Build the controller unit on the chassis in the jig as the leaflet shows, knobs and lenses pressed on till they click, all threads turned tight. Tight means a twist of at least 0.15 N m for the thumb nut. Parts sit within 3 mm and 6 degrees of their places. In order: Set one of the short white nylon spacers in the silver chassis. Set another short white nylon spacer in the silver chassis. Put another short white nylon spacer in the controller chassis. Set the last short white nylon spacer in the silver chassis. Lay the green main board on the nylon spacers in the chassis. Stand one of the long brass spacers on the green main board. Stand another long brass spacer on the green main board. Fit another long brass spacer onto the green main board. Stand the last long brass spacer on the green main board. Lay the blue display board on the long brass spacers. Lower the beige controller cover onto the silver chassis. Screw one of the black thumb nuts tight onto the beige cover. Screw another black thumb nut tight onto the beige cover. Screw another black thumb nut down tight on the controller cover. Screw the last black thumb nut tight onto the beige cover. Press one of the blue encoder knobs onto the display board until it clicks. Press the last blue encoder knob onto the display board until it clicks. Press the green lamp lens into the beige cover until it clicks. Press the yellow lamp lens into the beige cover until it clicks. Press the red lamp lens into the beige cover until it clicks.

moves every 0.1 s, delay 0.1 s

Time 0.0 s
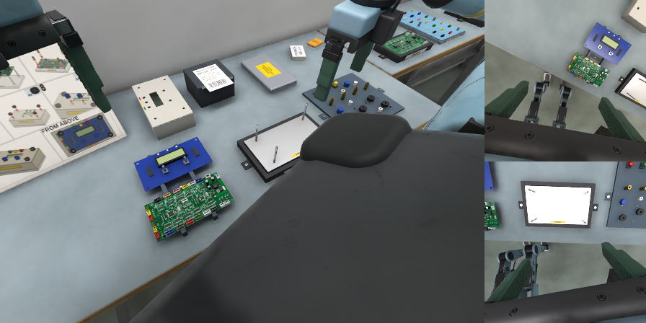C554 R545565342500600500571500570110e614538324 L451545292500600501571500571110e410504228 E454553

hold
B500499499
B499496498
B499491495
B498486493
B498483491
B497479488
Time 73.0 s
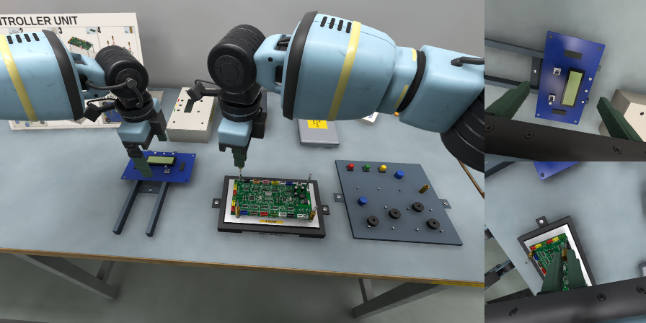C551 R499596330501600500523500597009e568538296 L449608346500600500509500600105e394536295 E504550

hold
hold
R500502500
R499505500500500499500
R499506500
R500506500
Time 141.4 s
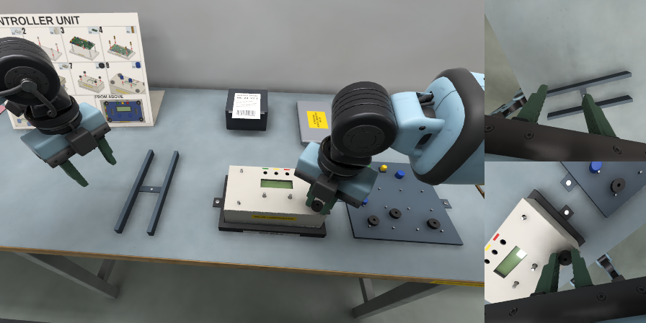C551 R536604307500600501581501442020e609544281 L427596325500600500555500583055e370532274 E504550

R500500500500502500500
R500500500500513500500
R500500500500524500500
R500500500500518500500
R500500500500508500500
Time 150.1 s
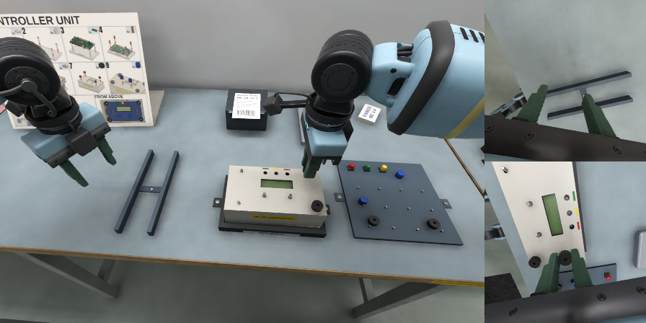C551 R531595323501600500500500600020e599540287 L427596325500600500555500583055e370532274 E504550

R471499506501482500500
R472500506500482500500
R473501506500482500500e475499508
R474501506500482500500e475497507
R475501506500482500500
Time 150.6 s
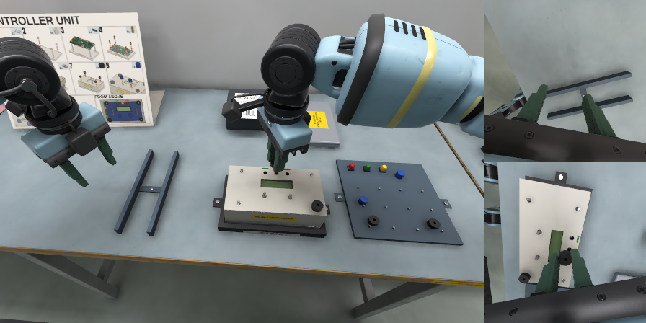C551 R515595327501600501464500593020e585540293 L427596325500600500555500583055e370532274 E504550

R476502505500482500500
R478504505501482500500
R481505504501483500500
R487505503500486500500
R491505502500490500500
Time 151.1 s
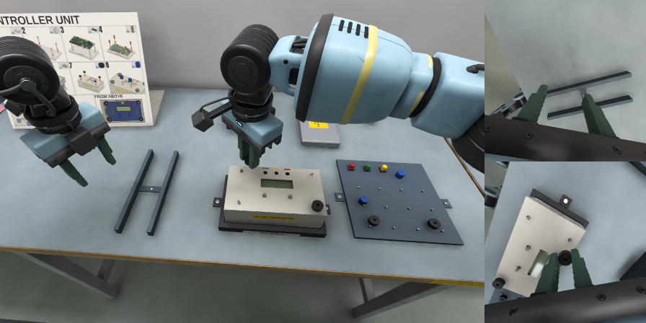C551 R503596329502600501435500576020e572541295 L427596325500600500555500583055e370532274 E504550

R494507501500495501500
R497509501500498500500
R499506501500499500500
R499502500
hold
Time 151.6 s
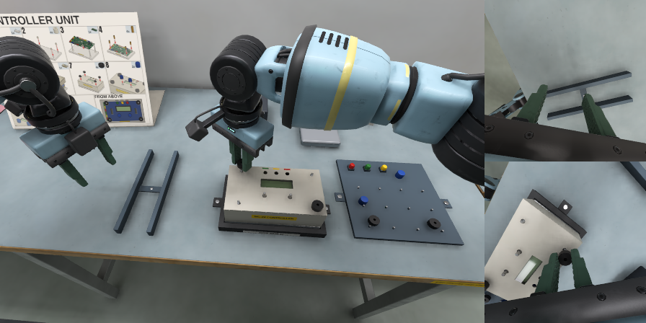C551 R500600330501600501427500568020e569543296 L427596325500600500555500583055e370532274 E504550

hold
R499502499
R499504499
R499506499
R500506500
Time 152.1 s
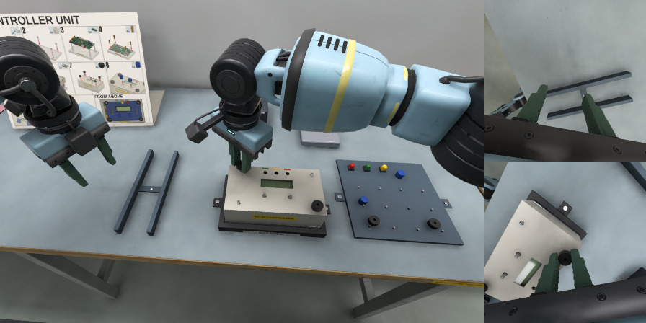C551 R499601330501600501427500568020e569544296 L427596325500600500555500583055e370532274 E504550

R500506500
R500507500
hold
hold
hold
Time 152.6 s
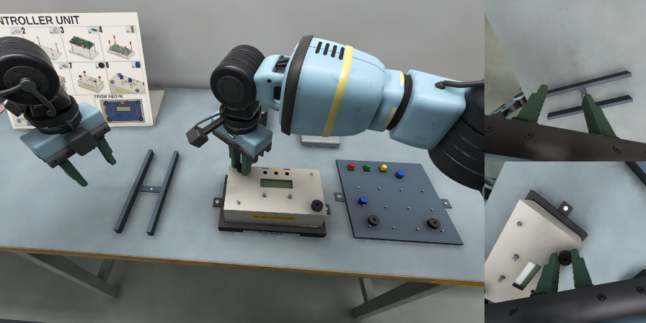C551 R499603330501600501427500569020e569545296 L427596325500600500555500583055e370532274 E504550

R500503500500522500500e500498500
R499503500500545501500
R499503500500553501500
R499503500500554501500e500501500
R500503500500554501500
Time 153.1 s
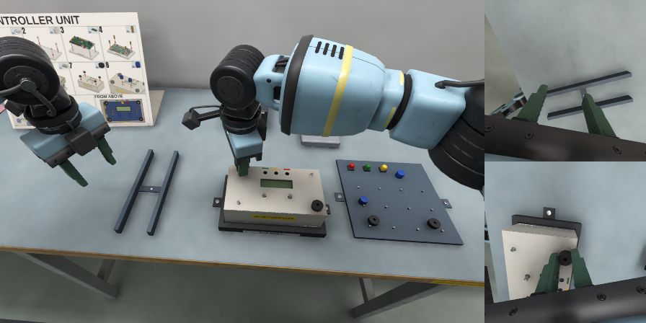C551 R499603330501600501482499598020e568545296 L427596325500600500555500583055e370532274 E504550

R500503500500553501500
R500503500500553501500e500502500
R499503499500553501500
R499503499500553501500
R499503499500554501500e501501500
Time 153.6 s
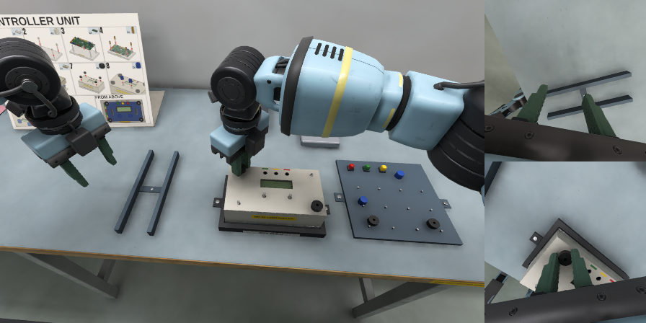C551 R499603330501600501580499560020e568546296 L427596325500600500555500583055e370532274 E504550

R499503499500554501500
R499503499500554501500
R499503499499554501500e500502500
R499502499500553501500
R499502499500554501500
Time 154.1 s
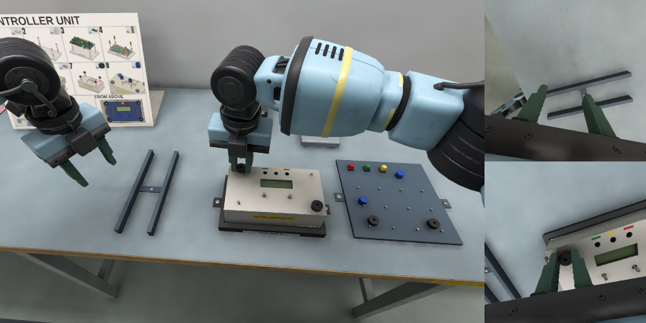C551 R499603330501600501593499464020e568545296 L427596325500600500555500583055e370532274 E504550

R499502499500554502500e502502500
R499502499500553502500
R498502499500553501500
R498502500500553501500e500501500
R498502500500550501500
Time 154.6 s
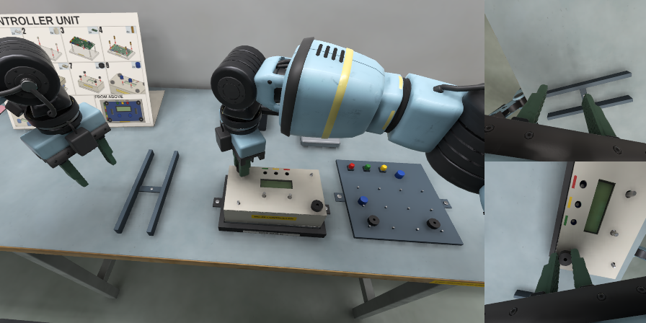C551 R499603330501600501529501404020e569546296 L427596325500600500555500583055e370532274 E504550

R499502500500532501500
hold
R499502500500502501500
hold
R498502500500500501510
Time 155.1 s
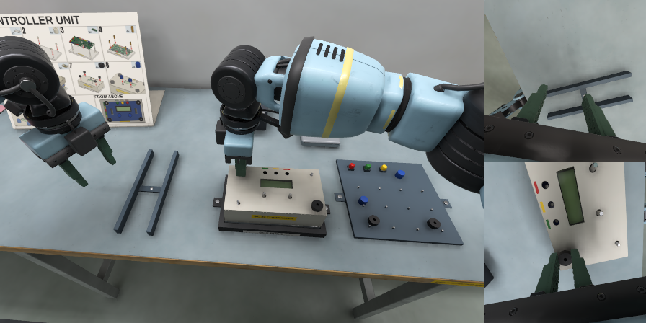C551 R500603330501600501491501400020e569546296 L427596325500600500555500583055e370532274 E504550

R498502500500499501509
R500501500501495500500
R501500500501476500500
R500500500500457500500e500497500
R500500500499448500500
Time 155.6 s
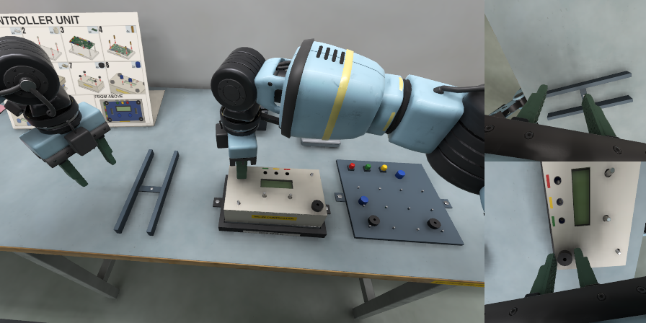C551 R499603330500600502517501401029e569546296 L427596325500600500555500583055e370532274 E504550

R500499500500446500500
R500500500500447500500e500499500
R500500500500446499500
R500500500500446499500
R500500500500446500500e501498500
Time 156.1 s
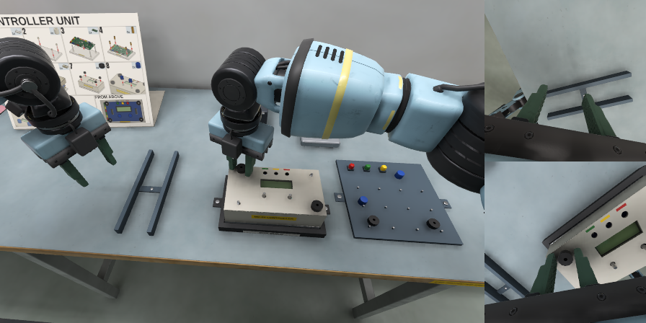C551 R499604330501600501593500463029e569546296 L427596325500600500555500583055e370532274 E504550

R500500500500447500500
R500500500500447500500
R500500500500447499500e499499500
R500500500500447499500
R500500500500447500500
